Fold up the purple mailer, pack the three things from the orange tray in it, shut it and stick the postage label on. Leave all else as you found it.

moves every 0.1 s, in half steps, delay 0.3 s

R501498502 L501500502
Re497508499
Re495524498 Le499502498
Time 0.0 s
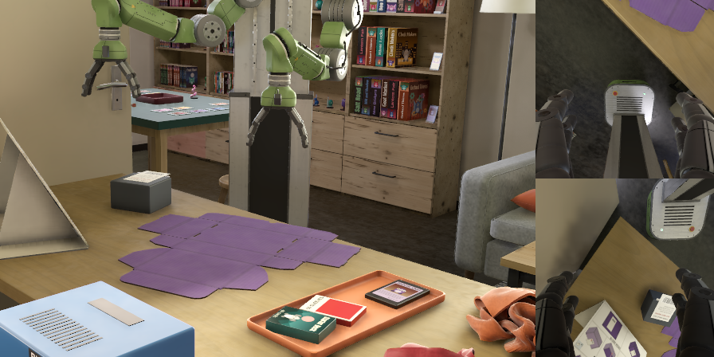C514 R387561759500600500600500493126t518426647i518574647m482574647r482426647e453517795 L507586713500600500400500507126t518574647i518426647m482426647r482574647e545539779

hold
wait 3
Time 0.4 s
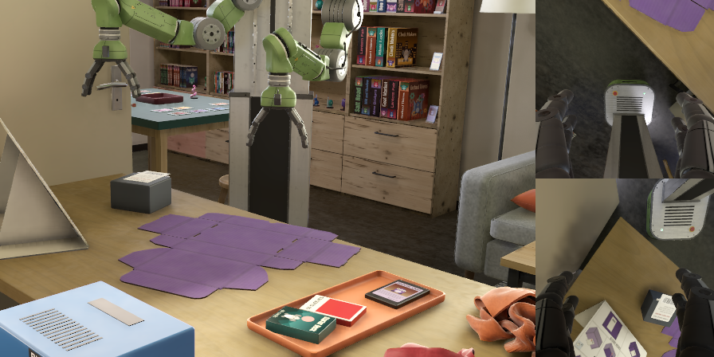C514 R387561759500600500600500493126t518426647i518574647m482574647r482426647e452519795 L507586713500600500400500507126t518574647i518426647m482426647r482574647e545540778

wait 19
Rt500504500i500496500m500496500r500504500 L503498501500472500500t500495500i500505500m500505500r500495500
R501500497t500510500i500490500m500490500r500510500 L503498501500444500500t500490500i500510500m500510500r500490500
R497502477498500501500t500512500i500488500m500488500r500512500 L501498502500428500500t500488500i500512500m500512500r500488500
R492506454496502502500t500510500i500489500m500489500r500511500 L501500502500422500500t500490500i500511500m500511500r500489500
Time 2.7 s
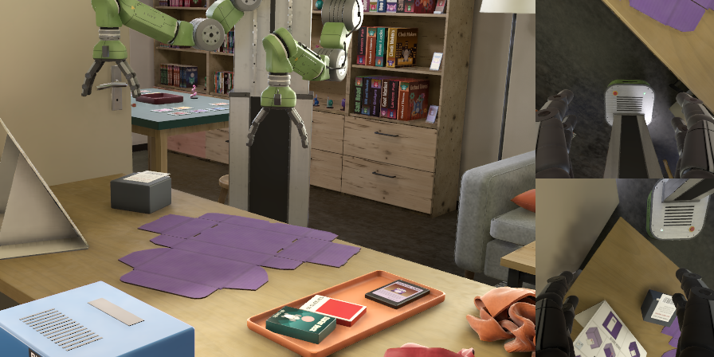C514 R387561759500600500600500493126t518426647i518574647m482574647r482426647e452520794 L507586713500600500400500506126t518574647i518426647m482426647r482574647e545539778

R486506434496502500500t500507500i500489500m500489500r500511500 L501500502500418500500t500493500i500511500m500511500r500489500
R484508426496502500500t500505500i500489500m500489500r500511500 L501500502500418500500t500495500i500511500m500511500r500489500
R486508424494502500500t500505500i500489500m500489500r500511500 L501500502500420500500t500495500i500511500m500511500r500489500
R486508424t500506500i500489500m500489500r500511500 L501500502500418500500t500494499i500511499m500511499r500489499
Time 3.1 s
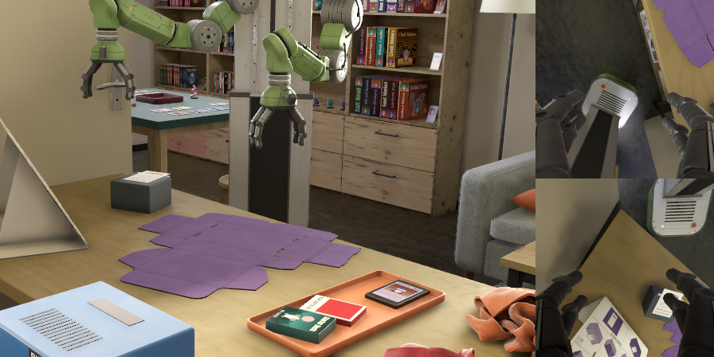C514 R386562752500600499600500492105t518439647i518560647m482560647r482440647e449521793 L507586713500600500411500454104t518560647i518440647m482440647r482560647e545540778

R486506426494502502500t500507499i500489495m500489495r500511495 L503498501500418500500t500493500i500511495m500511495r500489495
R486506426494502502500t500508500i500489491m500489491r500511491 L503498501500418500500t500492500i500512490m500512490r500488490
R486506426492502501500t500509499i500488485m500488485r500512485 L501498502500418500500t500491499i500513485m500513485r500487485
R488506425492502501500t500509496i500489488m500489488r500511488 L501500502500418500500t500491495i500511488m500511488r500489488
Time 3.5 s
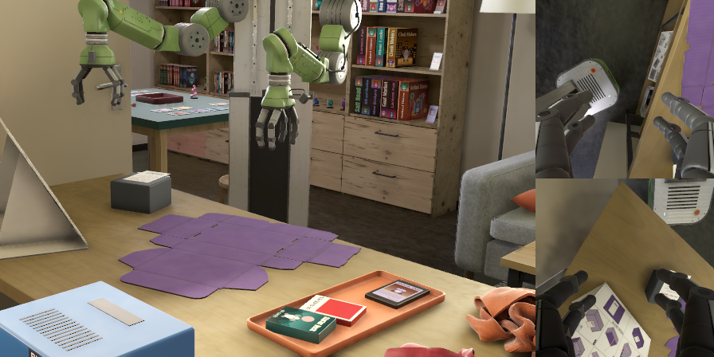C514 R382564736500600496600500491085t518446647i518547647m482547647r482453647e441524786 L507586713500600500452500412084t518553647i518453646m482453646r482547646e545542778

R500504426492502501500t500509492i500489492m500489492r500511492 L501500502500420500500t500491492i500511493m500511493r500489493
R517498432494502500500t500509489i500490497m500490497r500510497 L503500501500418500500t500491489i500510498m500510498r500490498
R543490447494502502500t500512488i500494499m500494499r500506499 L503500503500418500500t500488489i500505500m500505500r500495500
R566482466493502503500t500510492i500495500m500495500r500505500 L503498503500418500500t500490492i500505500m500505500r500495500
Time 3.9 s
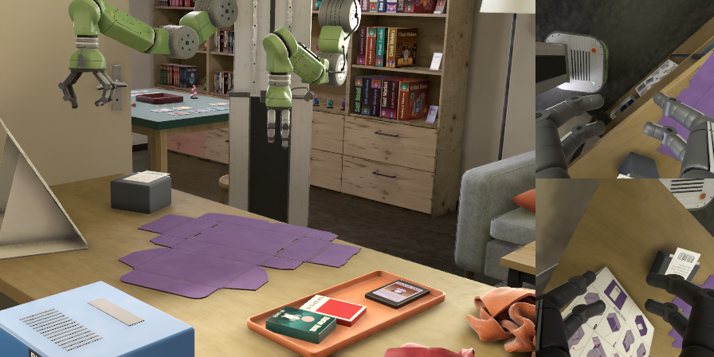C514 R379566720499600492599500489058t518458644i518531632m482531632r482469632e433525777 L507586713500600500509500400057t518542644i518469632m482469632r482531632e545543778

R585474486492502501500t500508495i500495500m500495500r500505500 L503498503500418500500t500491496i500504500m500504500r500496500
R598470502t500506499i500496500m500496500 L503498503500420500500t500492498
R602470510496502500500t500505500 L501498502500426500500t500493499
R602472510496502500500t500506500 L503496501500436500500
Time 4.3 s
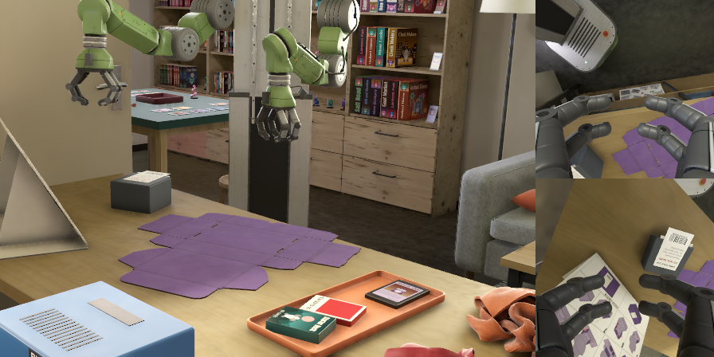C514 R389564709498599488599501488037t518471632i518523631m482523631r482477631e434526774 L507586713500600500563500422036t518529632i518477631m482477631r482523631e545544778

R602472510t500504498i500496498m500496498r500504498 L509478496496458502500t500501500i500501500m500501500r500499500
R600470510497502499500t500502500i500499500m500499500r500500499 L516454491494478502500t500499499i500506498m500506498r500494498
R600470510497502499500t500501499i500497499m500497499r500503499e526486537 L524430486490488502500t500499500i500501500m500501500r500499500e500496496
R602470510497500499500t500501501i500502501m500502501r500498501 L532414482488488503500t500497500i500503499m500503499r500497499
